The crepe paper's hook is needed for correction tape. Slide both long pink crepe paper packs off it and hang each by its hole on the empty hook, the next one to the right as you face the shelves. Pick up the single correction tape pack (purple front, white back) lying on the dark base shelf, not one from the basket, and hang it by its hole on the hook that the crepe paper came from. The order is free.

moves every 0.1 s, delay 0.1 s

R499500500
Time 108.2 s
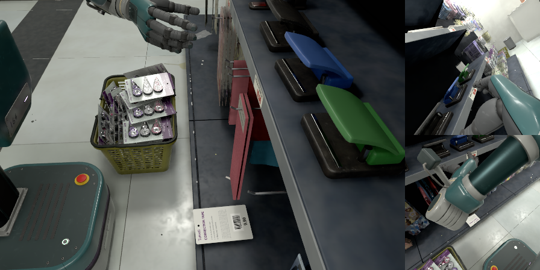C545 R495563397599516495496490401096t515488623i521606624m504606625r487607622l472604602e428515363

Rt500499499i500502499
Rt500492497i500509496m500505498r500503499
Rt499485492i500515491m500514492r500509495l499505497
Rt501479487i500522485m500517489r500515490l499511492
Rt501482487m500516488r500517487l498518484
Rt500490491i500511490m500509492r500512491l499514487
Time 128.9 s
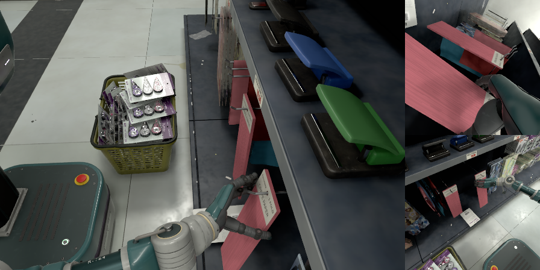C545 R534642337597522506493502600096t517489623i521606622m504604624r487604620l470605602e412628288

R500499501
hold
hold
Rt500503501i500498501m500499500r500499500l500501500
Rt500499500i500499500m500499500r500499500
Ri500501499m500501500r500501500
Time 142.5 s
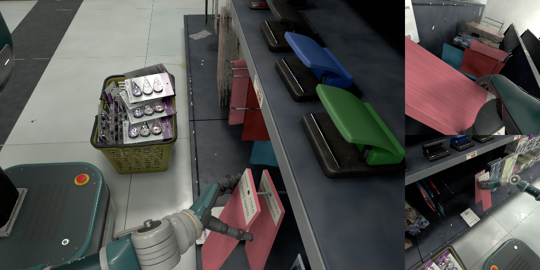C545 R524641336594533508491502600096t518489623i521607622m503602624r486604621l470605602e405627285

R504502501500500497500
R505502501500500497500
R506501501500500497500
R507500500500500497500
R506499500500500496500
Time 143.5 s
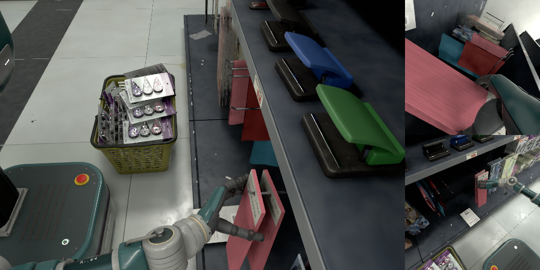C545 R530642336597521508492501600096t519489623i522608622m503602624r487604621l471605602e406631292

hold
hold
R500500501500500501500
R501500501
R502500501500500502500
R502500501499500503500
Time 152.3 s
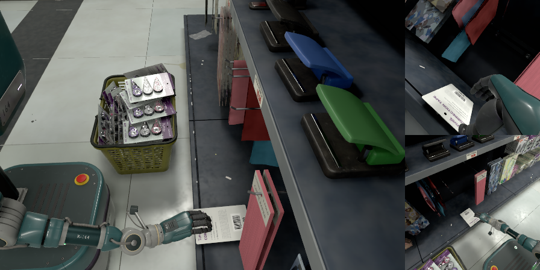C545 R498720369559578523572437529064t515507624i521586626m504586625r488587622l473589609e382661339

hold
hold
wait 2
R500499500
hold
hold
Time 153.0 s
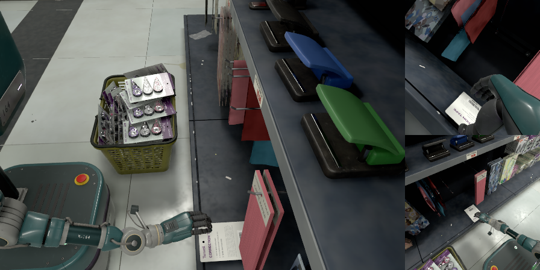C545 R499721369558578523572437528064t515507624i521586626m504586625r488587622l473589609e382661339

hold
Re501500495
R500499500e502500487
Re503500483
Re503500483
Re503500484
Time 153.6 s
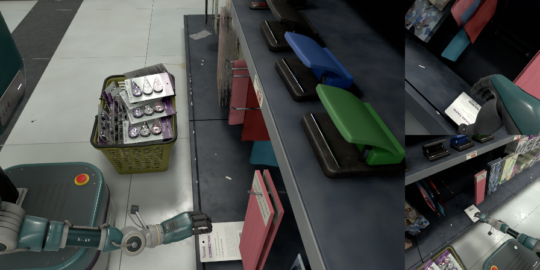C545 R499721369558578523572437528064t515507624i521586626m504586625r488587622l473589609e383661334

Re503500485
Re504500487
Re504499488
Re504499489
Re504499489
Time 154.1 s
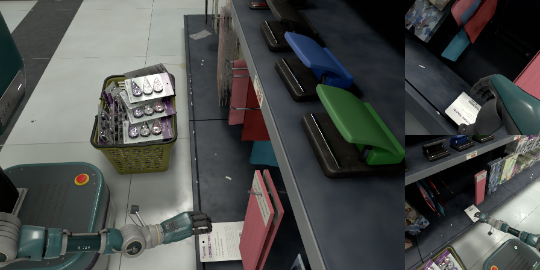C545 R499721369558578523572437528064t515507624i521586626m504586625r488587622l473589609e385661327

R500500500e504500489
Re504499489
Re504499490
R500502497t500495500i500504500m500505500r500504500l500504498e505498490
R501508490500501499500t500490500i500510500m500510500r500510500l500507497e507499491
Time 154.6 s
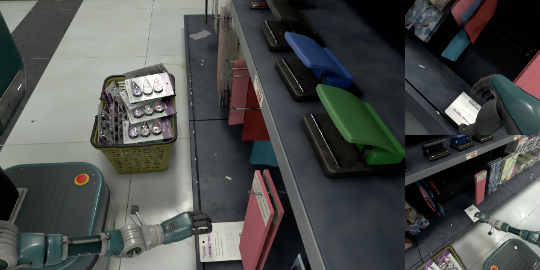C545 R499721369558578523572437529064t515507624i521586626m504586625r488587622l473589609e387660322

R502514482501502499500
R504519476501502498500
R504522473501502498500l499506498
R505525473500502498500
R504524479500502499500
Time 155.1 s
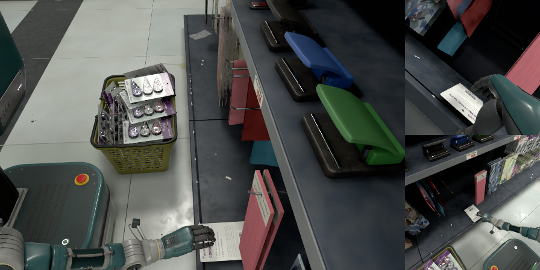C545 R500728359561576522572435526083t515498624i521596626m504596625r488597622l473593608e393659317

R504520489
R502516497
R501511501
R498506500
R493502499
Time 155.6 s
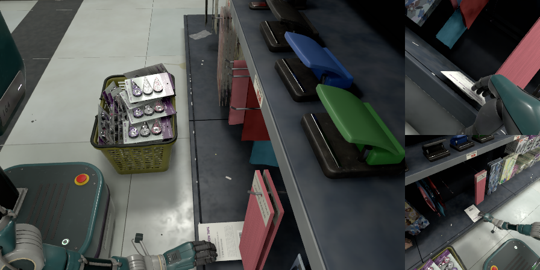C545 R502738354562575522571434524084t515497624i521596626m504596625r488597622l473596607e402659320

R489501499
R487501499i500499500
R487500499m500499500
R487500499
R487500500i500498500
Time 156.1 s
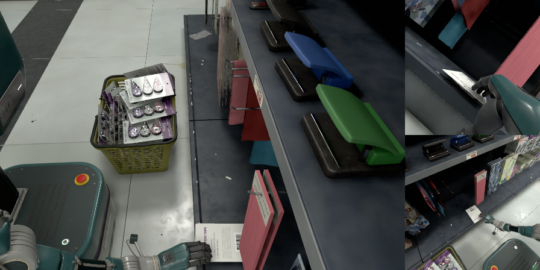C545 R497739353562575521571434524085t515497624i521597625m504597625r488597622l473596607e398659319

R487500500m500499500
R490497500
R495492500
R498491500
R500494500
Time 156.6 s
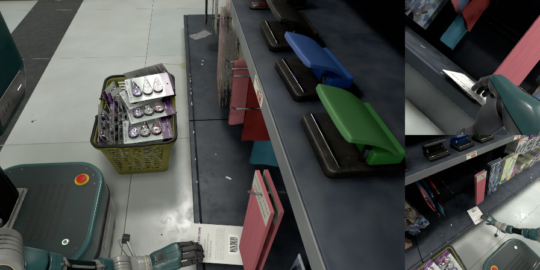C545 R492738353562576521572435524083t515497624i521596625m504596625r488597622l473596607e391659317

Ri500501500
R500499500
hold
hold
Re505498493
Re509496487
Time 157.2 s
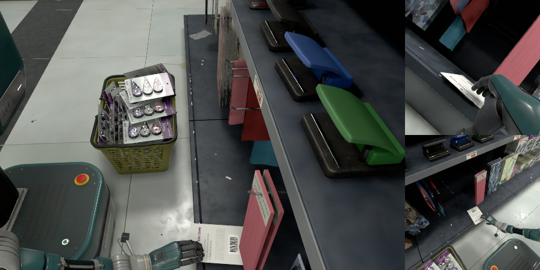C545 R491736353562576521572434524084t515497624i521596625m504596625r488597622l473596607e390659316

Re510496486
Re510496487
Re511496488
Re512495488
R501498502500502499500t500507500i500494500m500495500r500495500l500495502e508498493
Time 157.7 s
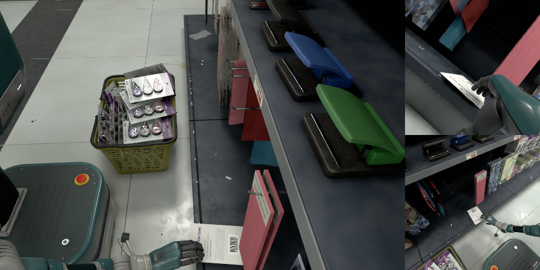C545 R492736353562575521571434524084t515497624i521596625m504596625r488597622l473596607e395657310

R504495504500505499500e501501503
R507493507500507499500m500495500e494504513
R509491508500509498500t500506500i500494500m500495500r500495500l500495501
R509491509500509498500t500506500i500494500m500495500r500495500l500495500
R508492508500508498500t500506500i500494500m500495500r500495500l499497500
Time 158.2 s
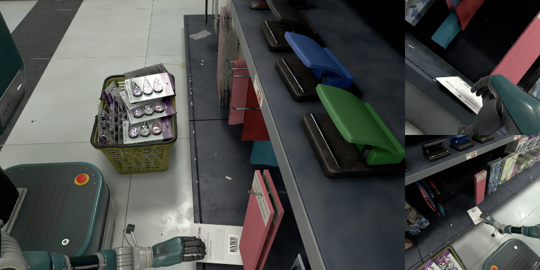C545 R495733356566574515572433516068t515506624i521588625m504589625r488590622l473587610e395658312

R505495504500505499500t500505500i500494500m500495500r500495500l499501499
R502497502t500505500i500495500m500495500r500495500l499503498
Rt500505500i500495500m500495500r500495500l499503498
Rt500505500i500495500m500495500r500495500l499505498
Rt500504500i500495500m500495500r500495500l499508498
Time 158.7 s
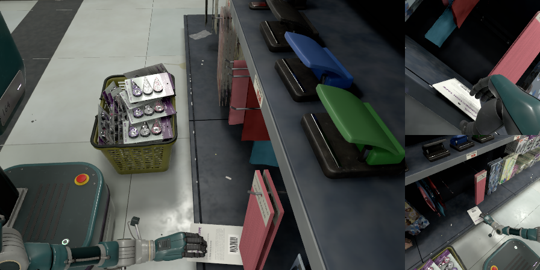C545 R497732357567573511572432512052t515514624i521580625m504582625r488582622l474583611e393659318

Rt500504500i500495500m500495500r500495500
Rt500503500i500495500m500495500r500495500
Rt500504500i500495500m500495500r500495500
Ri500495500m500495500r500495500
Rt500503500i500495500m500495500r500495500
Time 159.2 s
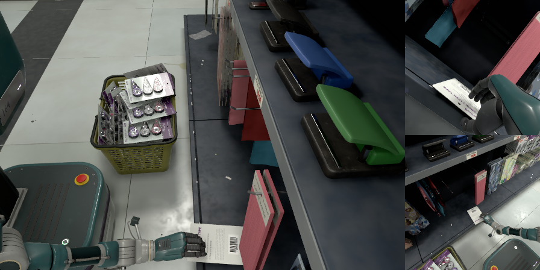C545 R497732357567573511572432512039t515519624i521572625m504574625r488575622l473591609e393659318

Rt500503500i500495500m500495500r500495500
Ri500495500m500495500r500495500
Rt500503500i500495500m500495500r500495500
Rt499503500i500495500m500495500r500495500
Rt499503500i500495500m500495500r500495500
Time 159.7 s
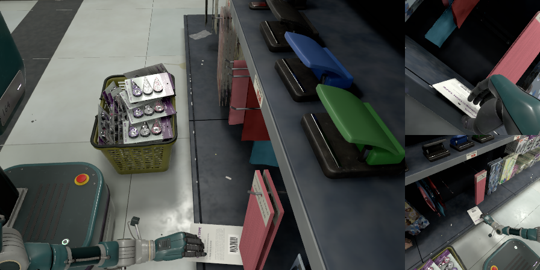C545 R497732357567573511572432512028t516523624i521565625m504566625r488567622l473591609e393659318

Rt500503500i500495500m500495500r500495500
Rt500504500i500495500m500495500r500495500
Ri500495500m500495500r500495500
Rt500504500i500495500m500495500r500495500
Rt500504500i500495500m500495500r500495500
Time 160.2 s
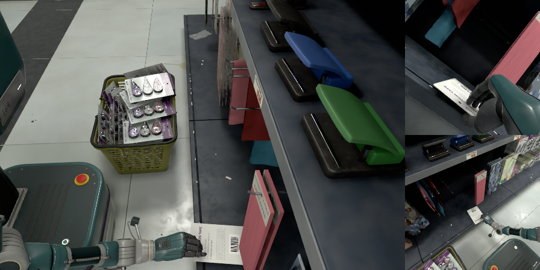C545 R497732357567573511572432512016t515527624i521557625m504559625r488560622l472591609e393659318

Rt500504500i500495500m500495500r500495500
Rt500499500i500499500m500497500r500495500
Rt501506498i500497498m500498498r500494500
Rt501514496i500494497m500497498
Rt502519494i500492496m500497497l500499500
